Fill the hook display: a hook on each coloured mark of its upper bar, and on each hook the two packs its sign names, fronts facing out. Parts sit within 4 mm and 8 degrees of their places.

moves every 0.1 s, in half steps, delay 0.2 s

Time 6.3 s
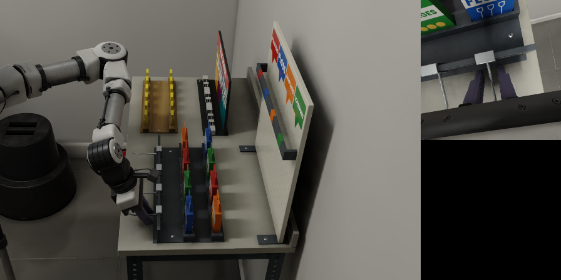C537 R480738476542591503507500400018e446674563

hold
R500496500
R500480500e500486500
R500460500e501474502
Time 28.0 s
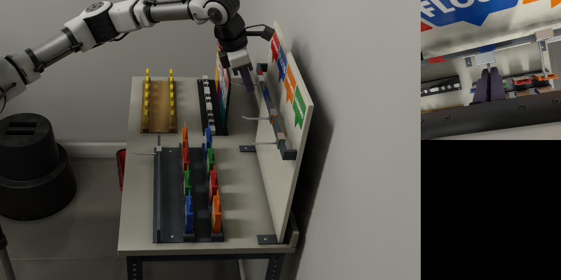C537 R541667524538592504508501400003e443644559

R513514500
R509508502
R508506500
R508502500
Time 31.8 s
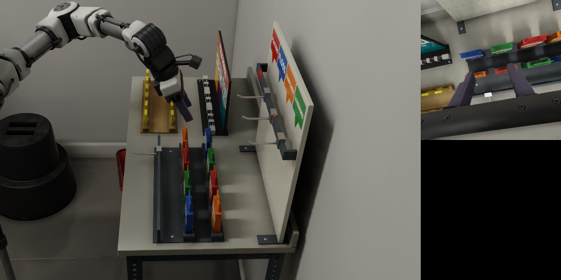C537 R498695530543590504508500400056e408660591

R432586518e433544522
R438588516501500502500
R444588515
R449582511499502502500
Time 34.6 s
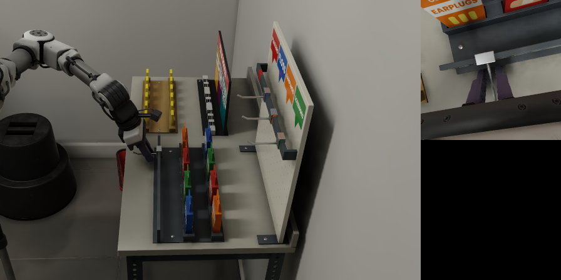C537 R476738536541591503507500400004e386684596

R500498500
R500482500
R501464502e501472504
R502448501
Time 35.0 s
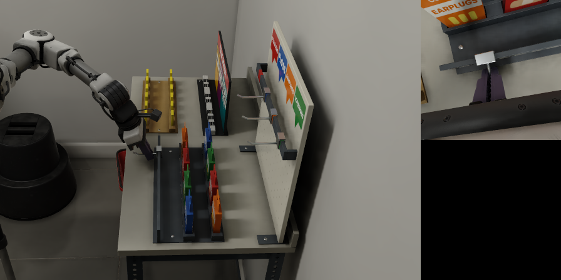C537 R476736536540591503507500400003e386683596

R509436502
R518422503
R525410507
R534406509
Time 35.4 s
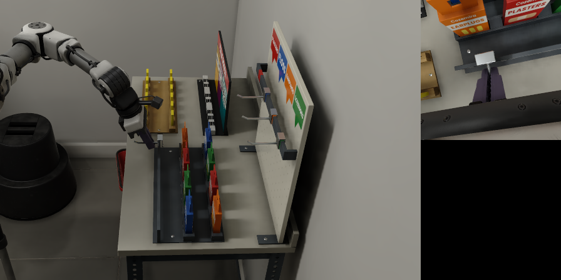C537 R477724537540591503507500400003e388676597

R542408508e535444492
R555414509e544444487
R566422512e548458486
R576432511500500500500e557466481
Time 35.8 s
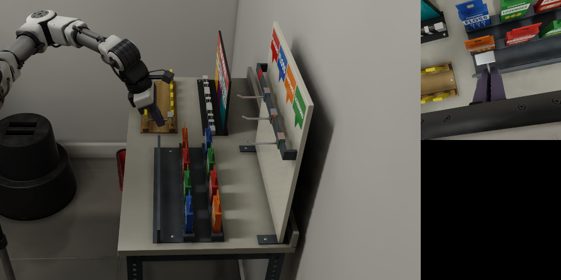C537 R486704539540592503507500400003e396665595

R581440512e562466475
R583444513500500500500e562466471
R585444512500500500500e560470470
R585442512500500500500e564472464
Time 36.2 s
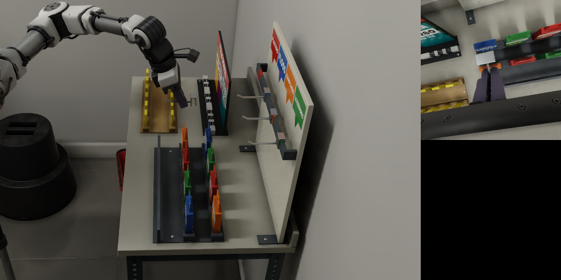C537 R503691542539592503507500400003e408658590

R585442512e561470461
R586444514500500500500e564466454
R583444513
R579448512
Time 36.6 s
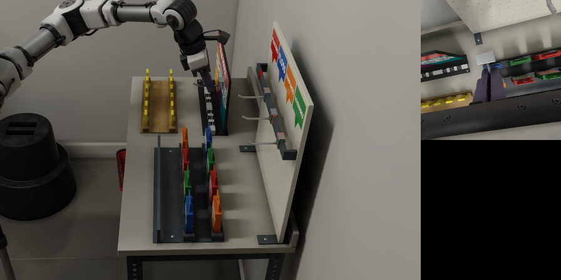C537 R524677545538592502507500400003e422651582

R572452512502498499500
R555464511
R538476508
R518488505500500500500
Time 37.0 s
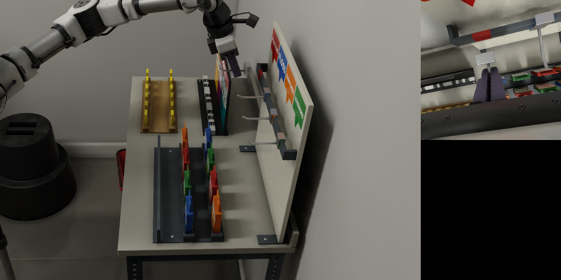C537 R536668547538593503508500400003e434646571

hold
R500500500
hold
hold
hold
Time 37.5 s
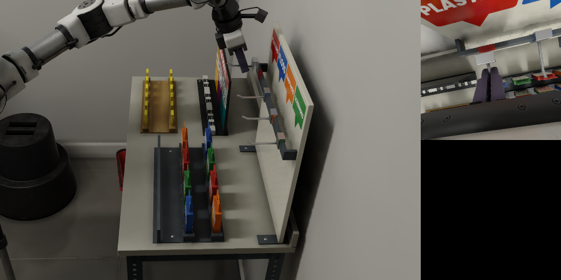C537 R539667547538593503508500400003e436645568

R508504500
R516510499
R517514501
R515514502502500499500
R509510502e507494494
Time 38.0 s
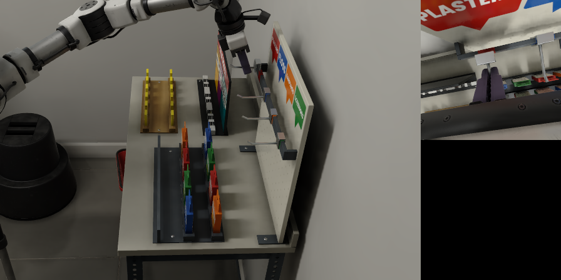C537 R542669547537593503508500400003e438646567

R506506500
R509504502
R511504501
R508508500
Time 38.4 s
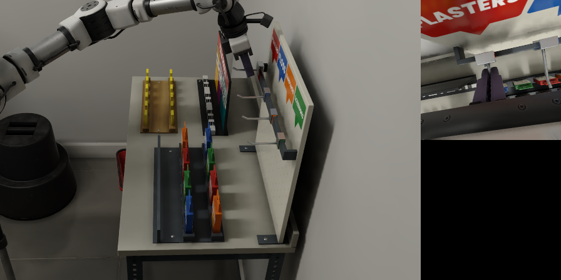C537 R543670548538592504508501400003e439646566

R502508499
R502516499
R500522500
R499520502
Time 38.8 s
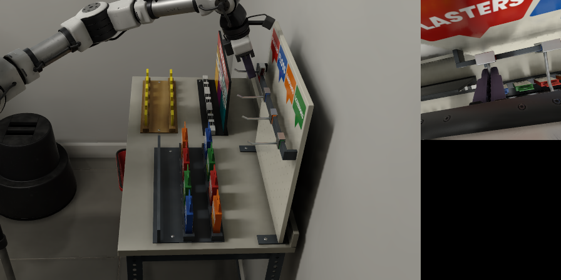C537 R544672547538593504508501400003e439647566

R499516502
R498510501
R500506500
hold
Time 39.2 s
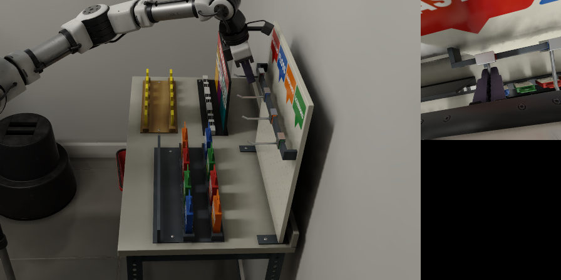C537 R544675548538593504508501400003e439649567

hold
hold
R499502498500500500531
hold
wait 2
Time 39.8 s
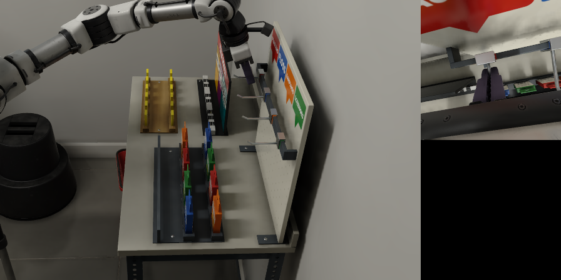C537 R544676547538592504508501400003e439649567

hold
R500500500
hold
hold
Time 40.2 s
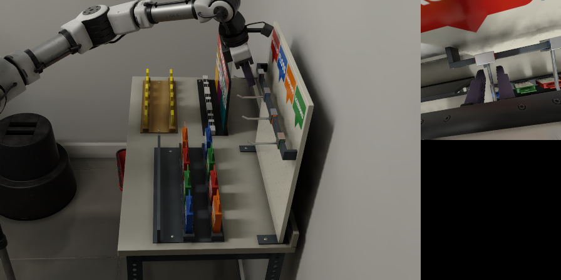C537 R544676547538592504508501400034e439649567

R490498501
R472494498499500498500
R449492498500500494500
R430488496501500489500e437496556
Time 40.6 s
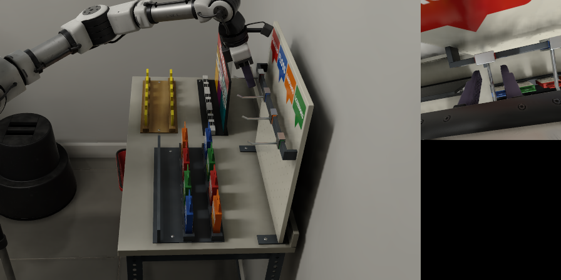C537 R542676547538592504508501400034e437649569

R419496495500500492540e426500560
R415514494500500494540e427510555
R415538494499500496540e431522550
R417558493500500500540e434530545
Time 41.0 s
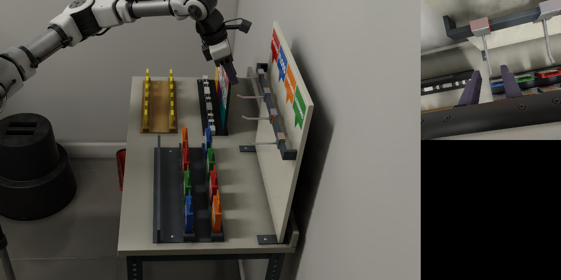C537 R527674546544590504508501400034e422650582

R419566493499500502533e439534539
R419572495499500504500e441536534
R421574494e442538530
R425576495e443538525
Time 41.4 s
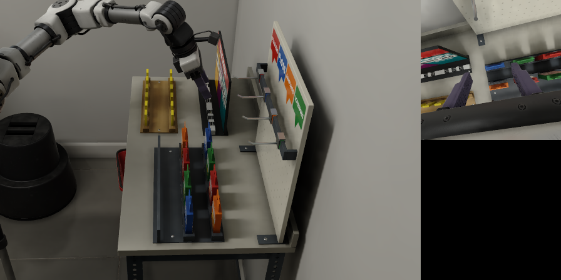C537 R507688545544590504508501400080e408657590

R438580495499500502500
R458584498499502504500
R479578498
R494560500e494524502
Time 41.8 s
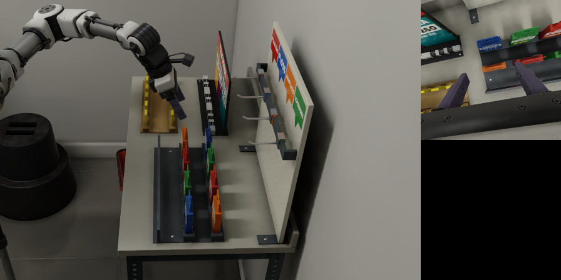C537 R494705544543590504508500400080e398666595

R499536498
hold
hold
hold
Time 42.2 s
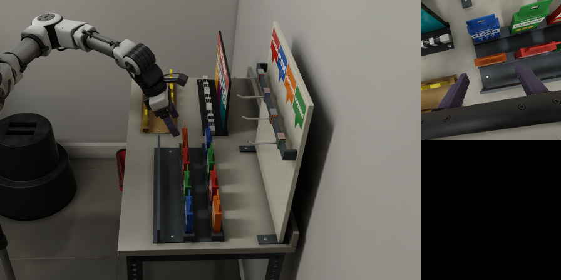C537 R493714543542591503507500400080e397670595

R507516502
R513532502
R519546501498500501500
R523550499
